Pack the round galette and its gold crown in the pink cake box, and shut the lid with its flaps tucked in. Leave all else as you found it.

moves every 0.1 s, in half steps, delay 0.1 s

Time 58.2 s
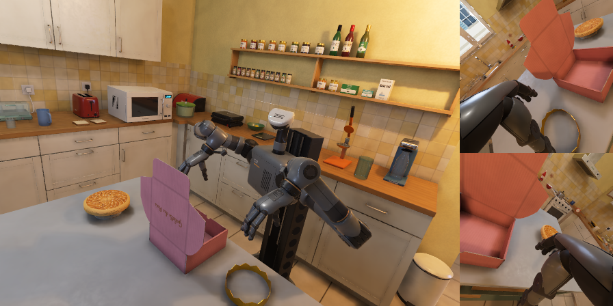C520 R478625497500600500410500457096t517487622i529606624m506607625r482607621e477595592 L544614409500600500590500544096t517513622i529394623m506393625r482393621e632626431

hold
L500498500
L496494496499500504500
L489486488497498508500
L483478480493496513500
L475466471490494518500e489502494
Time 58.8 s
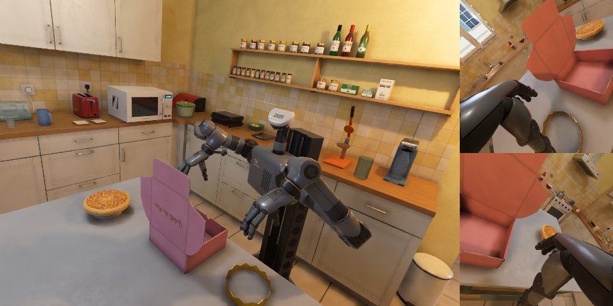C520 R478625497500600500410500457096t517487622i529606624m506607625r482607621e477595592 L542612408496600499589504545096t517513622i529394623m506393625r482393621e631626431

L471454464488492522500e480504491
L467442457485492528500e476502490
L466430450482490534500e480500491
L466418444480488536500e476500490
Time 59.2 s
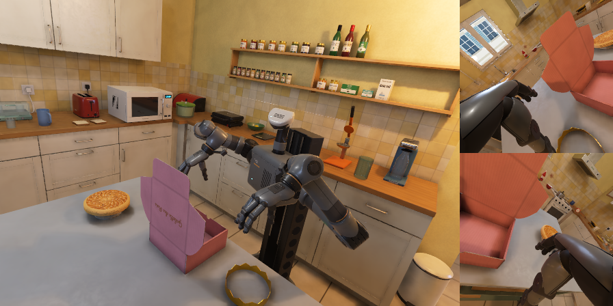C520 R478625497500600500410500457096t517487622i529606624m506607625r482607621e476595592 L535601399478597488584525548096t517513622i529394623m506393625r482393621e626625429

L469402439475488541500e469498488
L473388437470488543500e465494487
L478376437465486545500e466494488
L487362440461486546500e463492488
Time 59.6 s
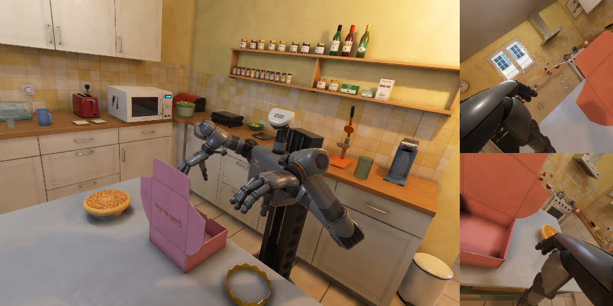C520 R478625497500600500410500457096t517487622i529606624m506607625r482607621e476595592 L528582387456585471570553548096t517513622i529394623m506393625r482393621e621624427

L497350448457486547500e461488488
L508342456451486547500e462486489
L519334468445484544500e456482489
L530332479440482541500e454480489
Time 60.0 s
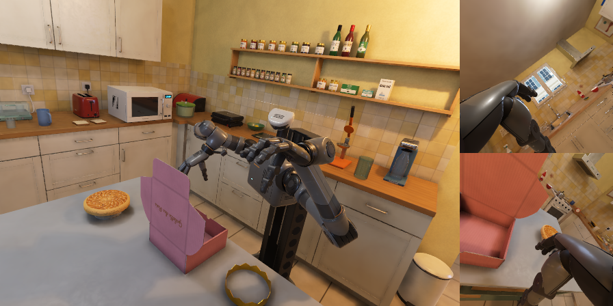C520 R478625497500600500410500457096t517487622i529606624m506607625r482607621e477595592 L527545373436548440539588529096t517513622i529394623m506393625r482393621e611619424

L538338485432476533500e452478491
Re500496503 L543350492422468520500e452476494
L542360506418460510500e448476495
L535370522417456503500
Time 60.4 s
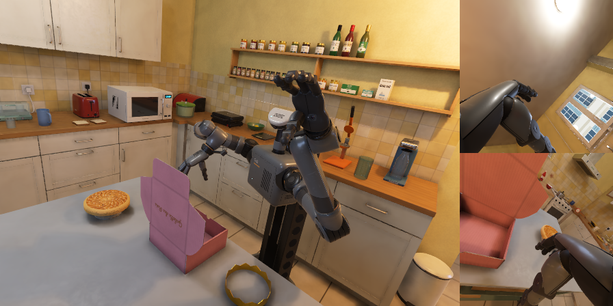C520 R478625497500600500410500457096t517487622i529606624m506607625r482607621e477595593 L536510369445498417520597485096t517513622i529394623m506393625r482393621e602613422

L523378541414452497500
L509390558412448490500
L492402572414446483500
L476416582416446476500e460448511
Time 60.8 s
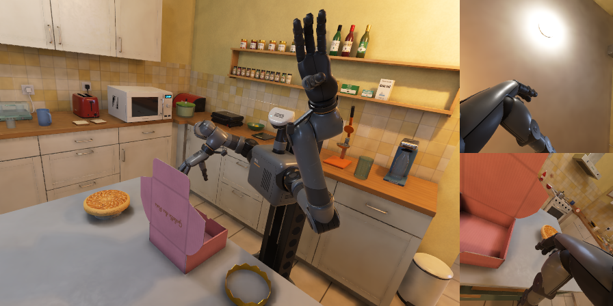C520 R478625497500600500410500457096t517487622i529606624m506607625r482607621e477595593 L541483379474447419538571441096t517513622i529394623m506393625r482393621e591604423

L462430584418444470500
L445448578421444465500e469440516
L437462572423446460500e471440519
L428478561427446456500e477440522
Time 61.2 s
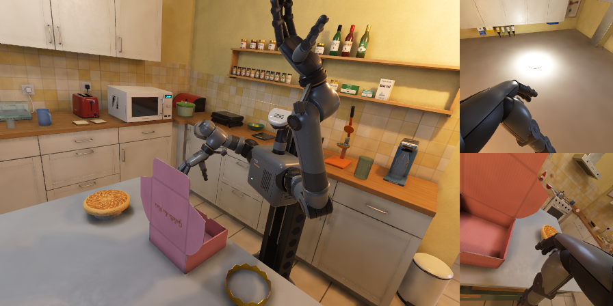C520 R478625497500600500410500457096t517487622i529606624m506607625r482607621e477595593 L534469395485415449571526435096t517513622i529394623m506393625r482393621e586595425

L428492547432448452500e483438525
L433504531439450448500e490438527
L440516513444450445500e497440528
L453524495451454444500e502442531
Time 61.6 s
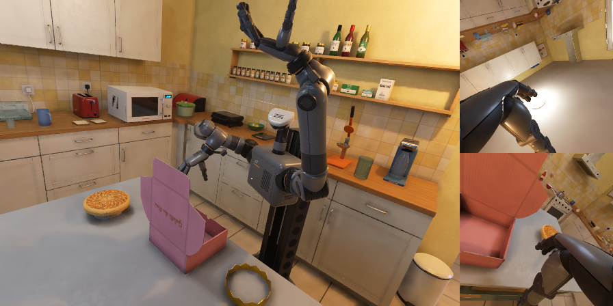C520 R478625497500600500410500457096t517487622i529606624m506607625r482607621e477595593 L516467407462408489590466474096t517513622i529394623m506393625r482393621e582579432

L468530481457456444500e504444533
L484534471466460444500e507448533
L499538465473462446500e509452530
L512540461478466449500e512456530
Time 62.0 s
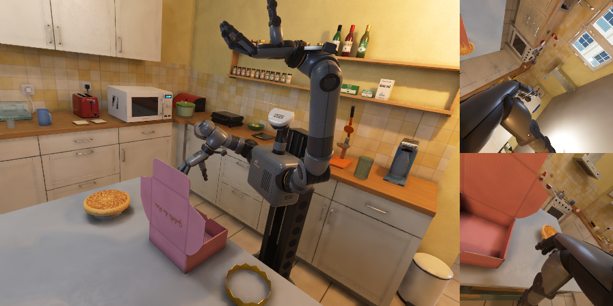C520 R478625497500600500410500457096t517487622i529606624m506607625r482607621e477595593 L509473404433425497574434512096t517513622i529394623m506393625r482393621e583571437

L525540459485468453500e514460529
L535536461491472456500e514464529
L540534464495476460500e515466527
L544532468498478466500e515472524
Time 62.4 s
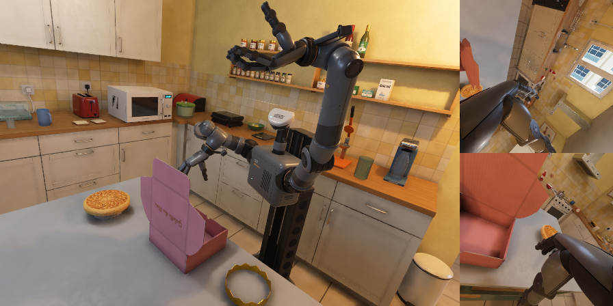C520 R478625497500600500410500457096t517487622i529606624m506607625r482607621e477595592 L513483395413452487541416535096t517513622i529394623m506393625r482393621e586563442

L546530473499480470500e512478519
L540526478502484473500e510480519
L534522484502488479500
L528516489502492484500
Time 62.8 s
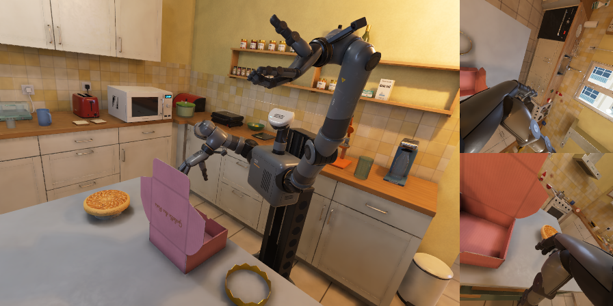C520 R478625497500600500410500457096t517487622i529606624m506607625r482607621e477595592 L523491388407475474513409540096t517513622i529394623m506393625r482393621e590557447

L521510493503494489500
L513506496
hold
hold
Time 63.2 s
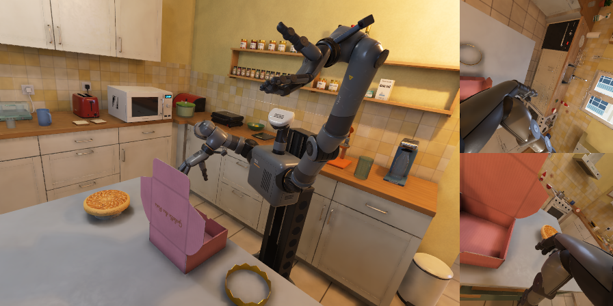C520 R478625497500600500410500457096t517487622i529606624m506607625r482607621e477595593 L527493386406482471506408539096t517513622i529394623m506393625r482393621e590556448

hold
R500498506499504499500 L497508511500502497500
R501496513499510496500 L494518525500506494500
R502494523497516491500 L491532542499512490500
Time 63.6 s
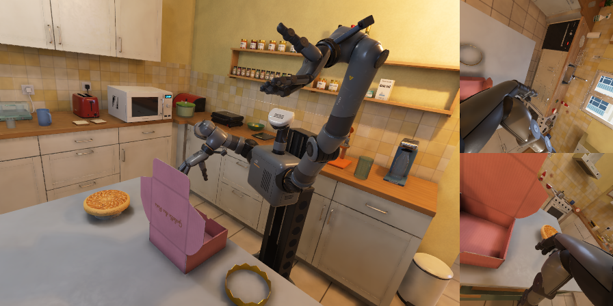C520 R478625497501600499409500459096t517487622i529606624m506607625r482607621e477595593 L527494388406483471505408539096t517513622i529394623m506393625r482393621e591558446

R504492530495522489500 L489544558497516486500
R504492535493528487500 L487556571496520482500
R505490540493530484500 L487560579498524480500
R504490541493532484500e505492528 L487564582499524479500
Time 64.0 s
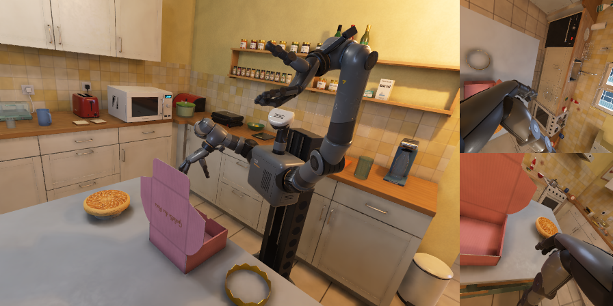C520 R479623504509599494403507475096t517487622i529606623m506607625r482607621e477595598 L524505401402493483500409541096t517513622i529394623m506393625r482393621e595568438

R504490541493532484500e508484534 L486564580499524479500
R505490540493530484500e509484533 L486566578496526479500
R505490540495530486500e511484534 L487568576496526479500
R506490541495532486500e514480537 L489570575498526477500
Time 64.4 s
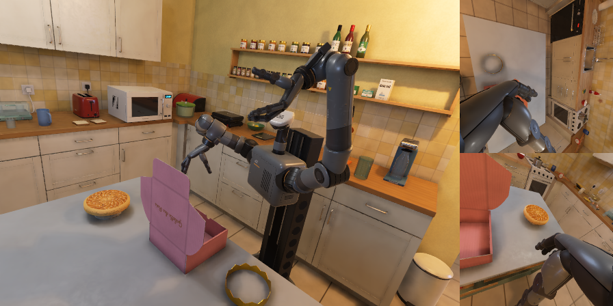C520 R481621512518597485402518497096t517487622i529606623m506607625r482607621e479592606 L521519418400507500493410543096t517513622i529394623m506393625r482393621e599574434

R505490543493532484500e514486537 L490570573498526477500
R505490543493530484500e511496537 L492572572498526477500
R504490541495530483500e514492537 L492574569498526477500
R505490540495532483500e519484540 L492578566498528477500
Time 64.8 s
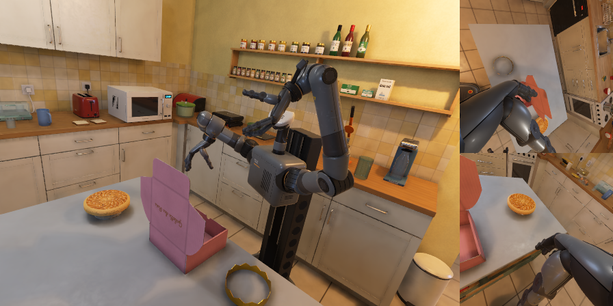C520 R482619520524594476405528516096t517487622i529606623m506607625r482607621e481590612 L520533433403521515488412546096t517513622i529394623m506393625r482393621e601578432

R505492540493532484500e519490540 L495580564498528477500
R506492541493530484500 L498582561498526477500
R506490541493530484500 L498584558498526477500
R506490541493532484500 L499586554498526477500
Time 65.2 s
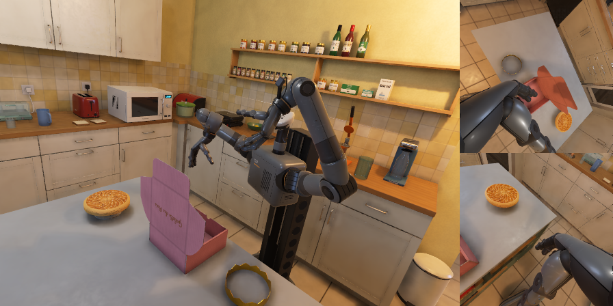C520 R483617528528590465416540536096t517487622i529606623m506607625r482607621e485588621 L519551447413537532483416551096t517513622i529394623m506393625r482393621e604582430

R506490541493532484500 L501588550498528477500
R506492541495530486500 L502590545498528477500
R506492541495530486500 L503592544498526477500
R506490541493530484500 L504592541498526477500
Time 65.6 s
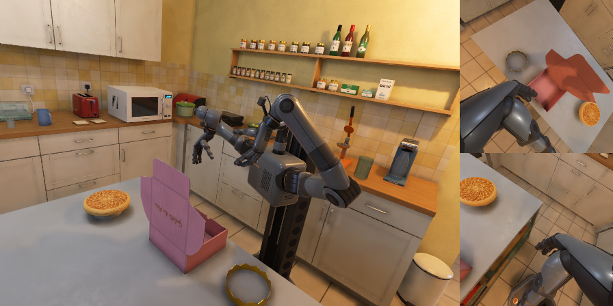C520 R485615537528584454431551552096t517487622i529606623m506607625r482607621e489589630 L519570459427551547480420557096t517513622i529394623m506393625r482393621e608586429

R506490541493530484500 L505594540498526477500
R506492538495528486500 L505596537496526476500
R507494533495526486500 L508594534496526479500
R504494524496520490500 L508588531498524480500e499506499
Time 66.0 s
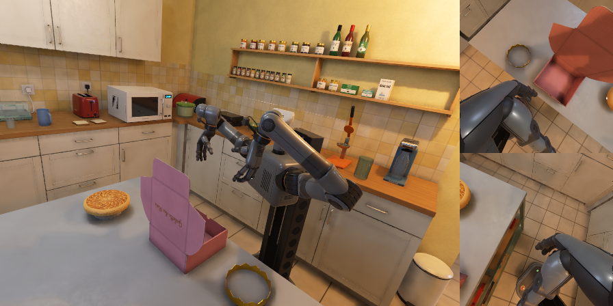C520 R486613545526579444450561562096t517487622i529606623m506607625r482607621e496589638 L521591468447563557478425562096t517513622i529394623m506393625r482393621e610589429

R503496514497512494500 L507578527496520482500
R501498507 L505558520497516486500
L503538511499510490500
R500500500501500499500 L501518504
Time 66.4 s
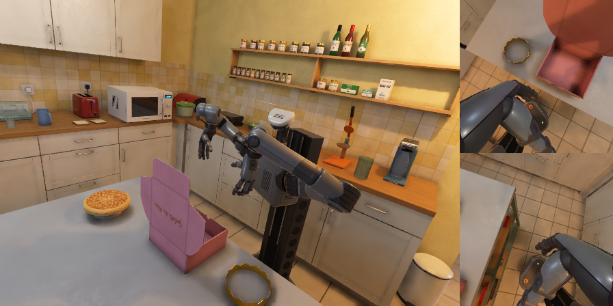C520 R486612549524576439460565565096t517487622i529606623m506607625r482607621e500589642 L523608474465570562479429567096t517513622i529394623m506393625r482393621e608590428

L501506501
L500500500500500500500
hold
hold
B500500494
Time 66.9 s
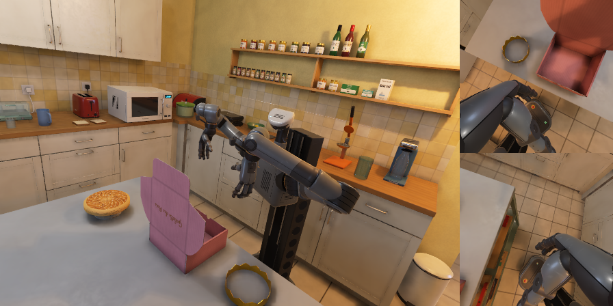C520 R486612549524576440461565566096t517487622i529606623m506607625r482607621e499590642 L523610475468571563479430568096t517513622i529394623m506393625r482393621e608591427

B500500483
B500500469
B500500457
R499500504 L499500504 B500500447
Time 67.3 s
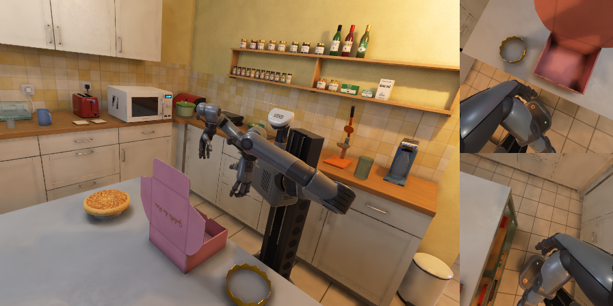C520 R486612555520576438465564568096t517487622i529606623m506607625r482607621e506590649 L518610478471570565483430569096t517513622i529394623m506393625r482393621e598591427

B500500439
B500500432
R502500501 L499498502500502500500 B500500426
B500500423
